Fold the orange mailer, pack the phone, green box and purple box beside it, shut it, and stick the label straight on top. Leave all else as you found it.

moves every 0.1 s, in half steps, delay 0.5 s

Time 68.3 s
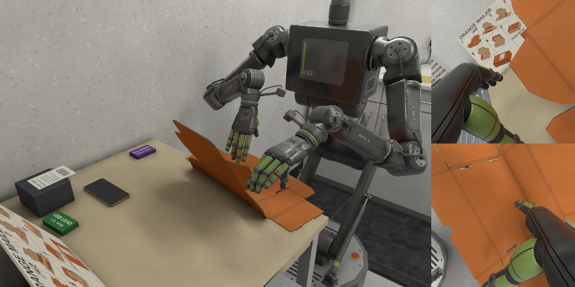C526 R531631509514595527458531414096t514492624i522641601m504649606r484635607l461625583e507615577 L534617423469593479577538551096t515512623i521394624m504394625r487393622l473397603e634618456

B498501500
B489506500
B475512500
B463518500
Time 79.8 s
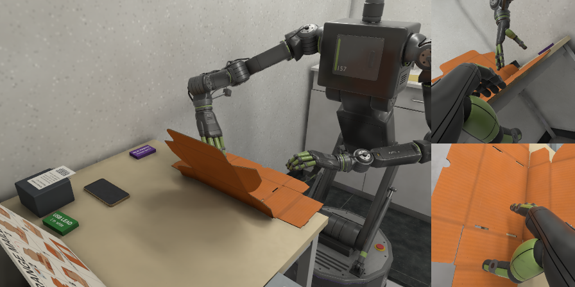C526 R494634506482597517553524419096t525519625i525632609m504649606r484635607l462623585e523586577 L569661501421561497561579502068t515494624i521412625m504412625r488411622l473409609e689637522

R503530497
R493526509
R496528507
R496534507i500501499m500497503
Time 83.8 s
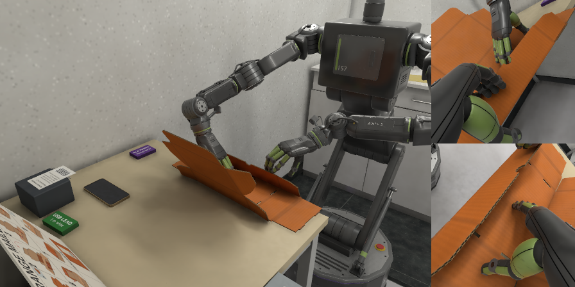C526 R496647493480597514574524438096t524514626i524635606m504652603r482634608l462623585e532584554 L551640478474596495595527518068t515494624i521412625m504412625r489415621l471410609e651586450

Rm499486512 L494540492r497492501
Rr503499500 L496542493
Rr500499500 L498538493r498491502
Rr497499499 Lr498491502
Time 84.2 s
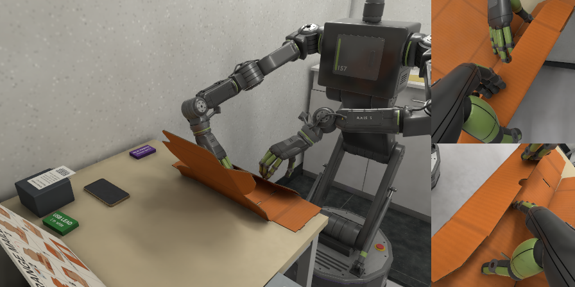C526 R496647493480597513574524437096t524514626i524635606m505652604r484634608l462623585e532584554 L548642476482598496596519520068t515494624i521412625m504412625r489415621l472409609e648585451

Rm501487512r495499500 Lm500499501r498490502
Rm503487512r494500500
Rm504487512r494500501 Lr498489502
Rm505486512r497498503 Lr498488502
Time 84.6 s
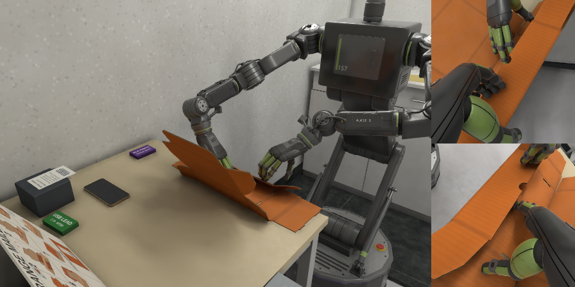C526 R497647494479597514574525437096t524515626i523635606m504651604r487635607l462623585e532584554 L548643475480598494596521520067t515494624i521412625m504412625r487415620l473410609e648587452

Rm506486512r501497504 L498536493r498487502
Rm507486512r505497503 L496538493r498486502
Rm508487511r508497502 L496540493m500498501
Rm507489511r510499500 L496542493r498485502
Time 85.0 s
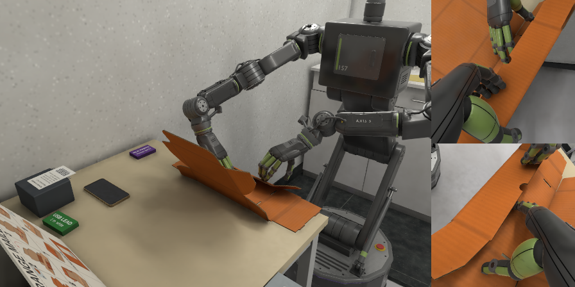C526 R497647494479597514574525437096t524515626i523635606m503652603r481635606l462623585e532584554 L548643475479598493596522520067t515494624i521412625m504412625r487415621l473410609e648587452

Rm507490510r511501498 L496544491r498484501
Rm506490509r508501497 L496546491r498483501
Rt500501500m505487512r501501497 Lr498482501
Rt500501499m504486512r492500499 L496546491m499496501
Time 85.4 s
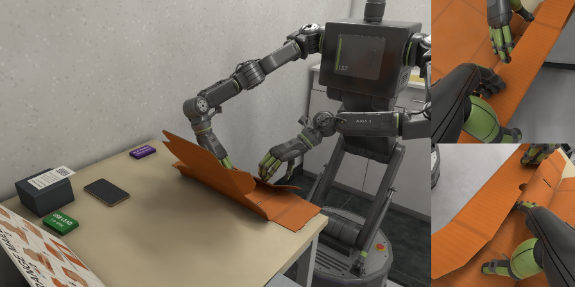C526 R497647493479597514573525437096t524515626i524634606m505651604r483634608l462623585e533584554 L548643475479597493595522520067t515494624i521412625m504413625r488415621l473410609e648588452

Rr489500501 Lr497481501
Rm504486512r493499502
Rt500499500m504486512r499499502 Lr497480500
Rm504487512 L502532499509500490500m499495500
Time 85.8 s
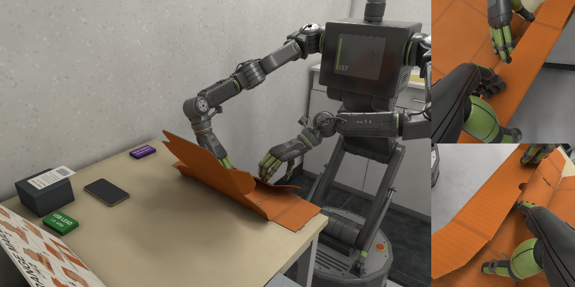C526 R497647494479597514573525436096t524515626i524635606m505652603r492635605l462623585e533584554 L547643475478597492595523520067t515494624i521412625m504413625r488415621l473410609e648588452

Rt500499501m505488511r502499502 L514512510508502492500r498479500
Rr503498502 L520504518506504500500
Rm504488511r503497503 L520500524503508513500m501502500r499487499
Rm502489511r501496503 L522506527501510527500m501503500r500495499e551538504
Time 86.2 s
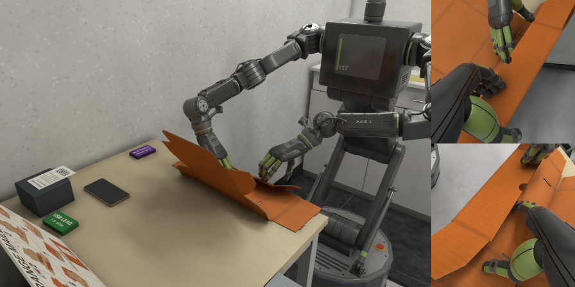C526 R497647494479597514573525437096t524516625i523635606m504651604r483635606l462623585e533583553 L547644475477597492595524520067t515494624i521412625m504413625r487415621l473410609e648588452

Rm500489511r499496503 L520512524499512535500r501500500e562556515
Rm498489511r497495504 L524518527497510532500r501504500e563566528
Rt500499500m497487512r496495504 L528518526497504524500m500501500r501506501
Rm496486512r496494504 L534514528499496510500r500507501
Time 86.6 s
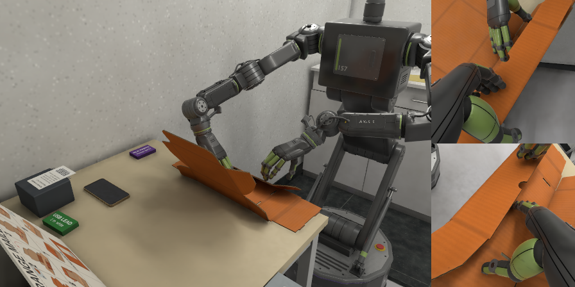C526 R496647493480597514574524437096t524515626i525635606m506652603r486636607l462623585e532584554 L551643478475597493595526519070t515494624i521412625m503408625r486400622l473410609e654592451

Rr497495503 L541508530501488496500r500507501
Rm498486512 L541476516506482485500r501508500
Rm499487512r500497502 L539438494510478478500r501507499
Rm501488511r502498502 L530426475513474475500e481448466
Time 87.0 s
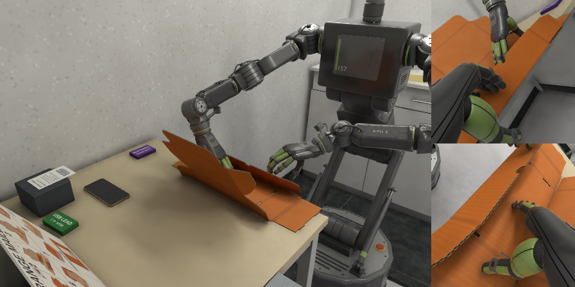C526 R496647493480597514574524438096t524515626i524635606m505652603r484635607l462623585e532584554 L556645483453588493587548513068t515495624i521412625m504411625r487399621l473410609e668604456

Rt501501500m502489511r504499501 L518436464520472474500
Rm503489511r505499501 L507450454527468478500
Rt500502499m504489511r505499501 L496462447530464481500
Rt500501499m503486512r504499502 L488474440530464483500
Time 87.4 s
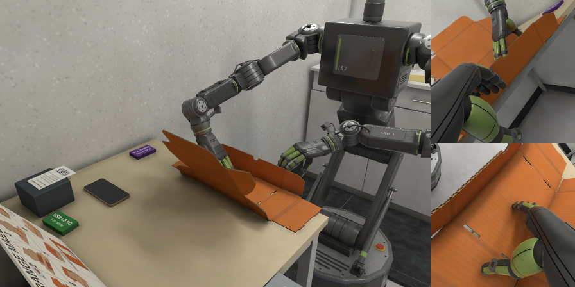C526 R496647493480597514575524438096t524514626i523635606m503651604r482634607l462623585e532584554 L567640486460591490587541526068t515495624i521412625m504412625r488410622l473410609e671604455

Rr502498502 L482486439527466485500
Rm501486512r500497503 L477506442522472487500
Rm499486512r498496502 L473528449517480492500
Rm498487512r496496502 L476558460507490496500e490512507
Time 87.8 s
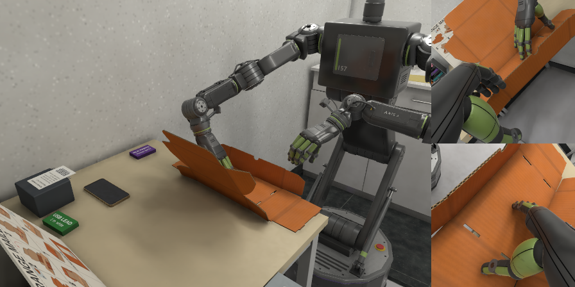C526 R496647493480597514574524438096t525515626i524635606m505652603r485635607l462623585e532584554 L570629477477597500583520553068t515495624i521412625m504412625r488411621l473410609e666595450

Rt500499501m497488511r495498500 L480584476e494524513
Rm497490510r495498501 L487568488
L495530496
Rt499501500m498490510r499498502
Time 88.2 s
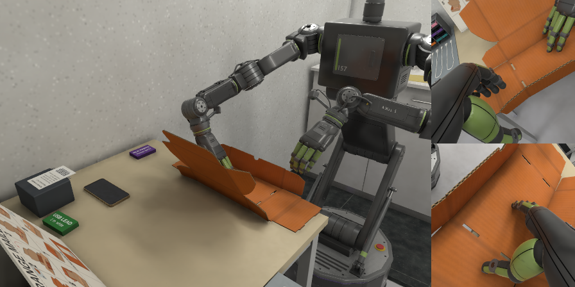C526 R496647493480597514574524438096t524516625i525635606m506651604r486635607l462623585e532584554 L565630465485598514570501571068t515495624i521412625m504412625r488411621l473410609e661594451

Rm500489511r501497504 L502500501500500500500
Rt500501500m501488512r504495505
Rt501499500m502486513r506495505
Rr507495505 L481500484
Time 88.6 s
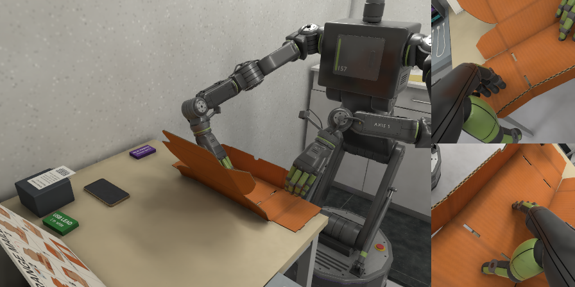C526 R496647493480597514575524438096t524514626i523635606m503652603r482635606l462623585e532584554 L562643461485598514570500572068t515495624i521412625m504412625r488411621l473410609e660597453

Rm501486512r506495504 L460504464
Rm500486512r505498501 L447504452
Rm499486512r503505494 L445504451
Rm497486512r501505494 L442502469
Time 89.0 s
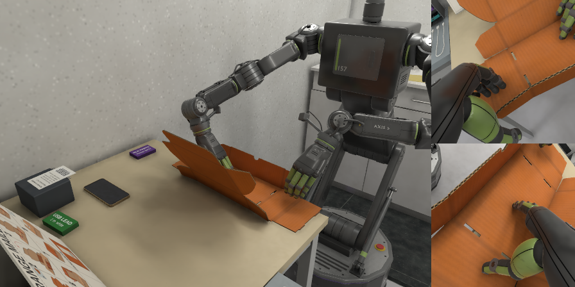C526 R496647493480597514575524438096t524515626i524635606m504652603r483635607l462623585e532584554 L562643461485598514570500572068t515495624i521412625m504412625r488411621l473410609e661597453

Rt500501500m496486512r500505494 L437504495
Rt500502499m496487512r496500498 L434504515t501498500e437492526
Rr497497503 L438506530t502498500e438494530
Rt500500499m498487511r498496504 L446502543e448500531
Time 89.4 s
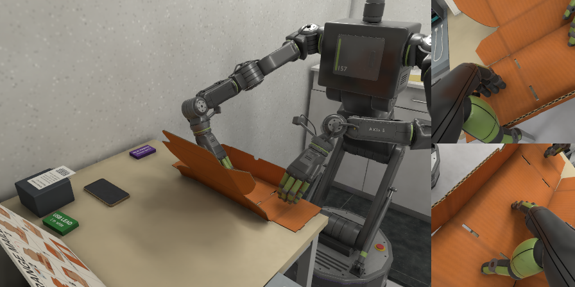C526 R496647493480597513574524438096t525515626i525635606m506651604r486635607l462623585e532584554 L552644452485598515570500572069t515496624i521412625m504412625r488411621l473410609e652596454

Rt500498500r500497504 L460500555t503498501e458504530
Rt500497501m499487512r500497503 L489500526e487502511
Rm500490510r500496505 L520498474
Rm501492509r500494506 L539496442500498500500
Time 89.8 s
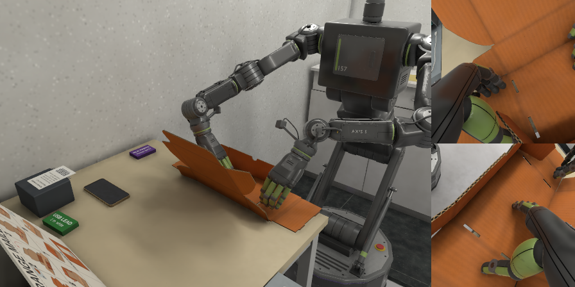C526 R496647493480597514575524438096t525516625i523635606m503652603r485638603l462623585e532584554 L540645453486598515570499572069t513496624i521412625m504412625r488411621l473410609e639594460

Rt499500500r501492507 L544496438
Rm502492509r501491506 L549494443t500501499
Rt500500499m502490511r500495504 L552492448t499501499
Rt501499500m501488512r499497502 L547492449
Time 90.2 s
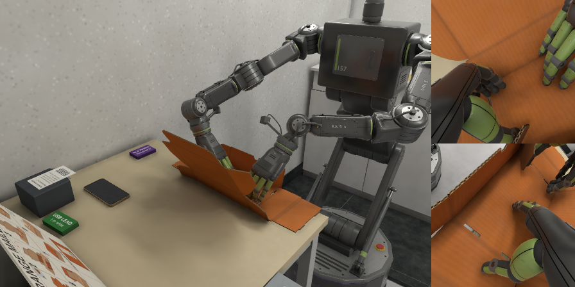C526 R496647494480597514575524438096t524514626i523636605m503652602r484637605l462623585e532584554 L534646460485598514570500572066t516493625i521412625m504412625r488411621l473410609e636594462

Rt501498500m501488511r498497502 L540494445e537486477
Rm500492508r498499500 L517496440
Rt499500500m500493507r497499500 L490498439
Rt500502500m500492508r498497501 L466500449501500502500
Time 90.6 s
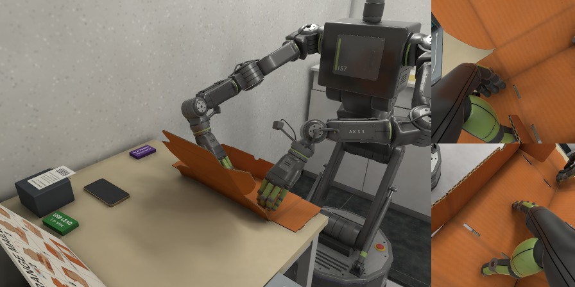C526 R496647493480597514575524438096t524514626i524635606m505653603r485636607l462623585e532584554 L546644445485598514569500572067t516494624i521412625m504412625r488411621l473410609e646594456

Rt500502500r499496503 L453498460501500502500
Rm500491509r500494504 L449498490501500502500
Rm500489510r501494506 L448498523
Rt500499500m500488511r502495506 L477500545
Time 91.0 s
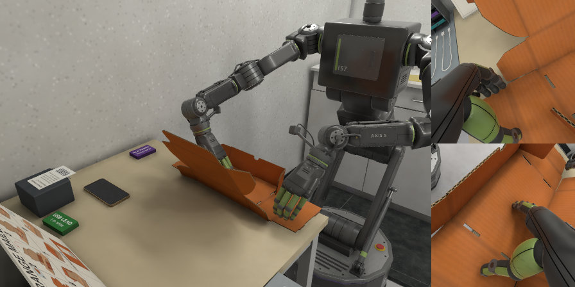C526 R496647493480597514575524438096t525512626i524635606m504653603r484636606l462623585e532584554 L550643434485598514569500572068t515494624i521412625m504412625r488411621l473410609e649591453

Rm500486513r503495505 L518502553498500499500
Rr503495505 L541506553499500498500e549514480
Rm499486512r503494504 L539508554499500498500
Rm498486512r503496502 L517508559499500498500
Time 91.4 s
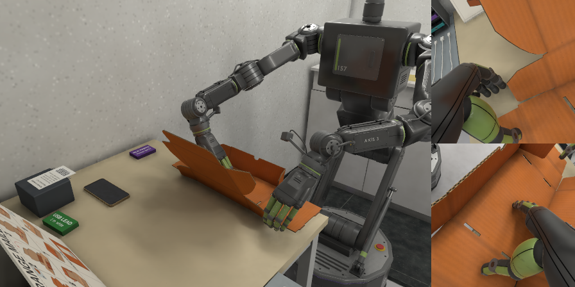C526 R496647493480597514575524438096t524514626i524636605m504653602r483635606l462623585e532584554 L540643429483597516569500572068t515494624i521412625m504412625r488411621l473410609e637589458

Rt500501500r502502497 L491506562
Rm497489510 L470504562
Rt500502500m497490510r502503497 L461504558i501502500
Rm497491509 L452502547
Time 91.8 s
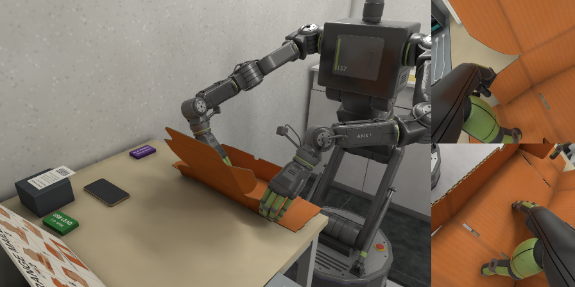C526 R496647493480597514575524438096t524513626i524635606m505652604r484635608l462623585e532584555 L544644440484598515569501572068t515494624i521411625m504412625r488411621l473410609e645592455

Rt500502499m497491509r500499500 L442500536
Rm498490510r499497503 L482494503e484490506
Rt501500500r498495505 L549492466e549494464
Rt500498500m499489511r498495506 L588490446498500501500t501501501e587500449
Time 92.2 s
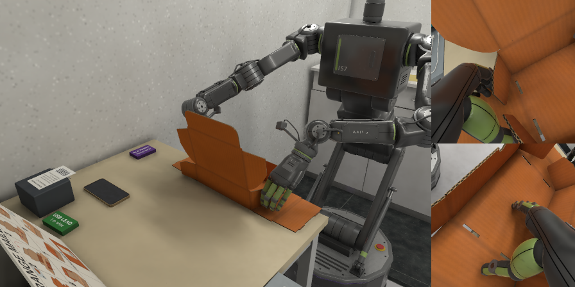C526 R496647493480597514575524438096t524514626i524635606m504652603r485636606l462623585e532584554 L541645453485598514569500572068t515494624i520412625m504412625r488411621l473410609e641595459

Rt500498501m500488512r498495506 L589490450493500504500i500499500e590502459
Rm501487512r498493507 L577492476483498508500
Rm501486512r498493505 L568500511472496511500t500499500
Rt499500500m502486512r497504495 L563508542460496516500
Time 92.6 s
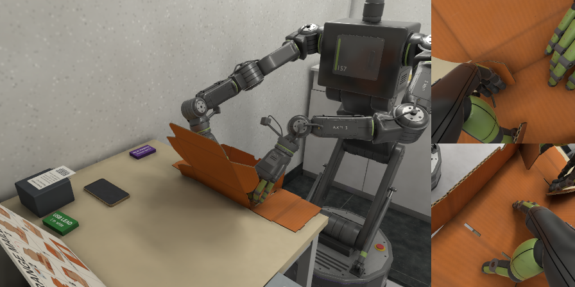C526 R496647494480597514575524438096t524516625i524636605m503653602r484637605l462623585e532584554 L536645457485598514569500572067t515494624i521413625m504412625r488411621l473410609e639594460

L559514562453496520500
Rt500500499m502489510r497506495 L553522569452494524500e540560534
Rt501500500m502491510r497505495 L547530563453494526500e532560542
Rt501501500m502492509r498505494 L538542550455496529500e526560549
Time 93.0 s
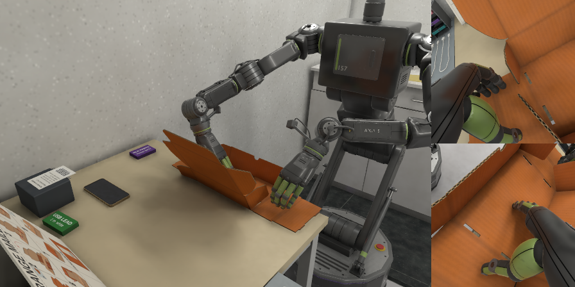C526 R496647493480597513575524438096t524513626i524635606m504651604r484635609l462623585e532584554 L556643450479598500568514572068t515495625i521412625m504412625r488411621l473410609e658597453

Rt500502500r500505494 L530556540455496533500e518558553
Rm501486513r502501498 L516570525462498533500e501552554
Rt500499500m501487513r502495505 L500578508469500531500e483544553
Rt500498500m501487513r502492507 L480570484475502522500e463530544
